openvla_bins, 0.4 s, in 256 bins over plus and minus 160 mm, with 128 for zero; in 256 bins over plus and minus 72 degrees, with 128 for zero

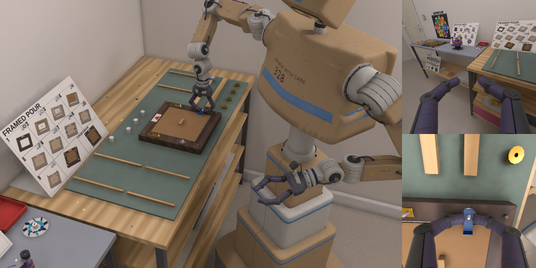R 6 -103 1935, 0 79 61, 94 21 -27, 12, tips 0 -15 130, 0 13 131. L 189 192 1341, -95 31 3, -17 -60 78, 34, tips 0 25 146, 0 -25 146. Base. Camera 1937, 1 -79 -61

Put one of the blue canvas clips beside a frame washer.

128 127 128 128 128 128 18 128 116 135 128 145 138 128 128 128 128 128 128 69 128 128 128 128 128 128 128 128 128
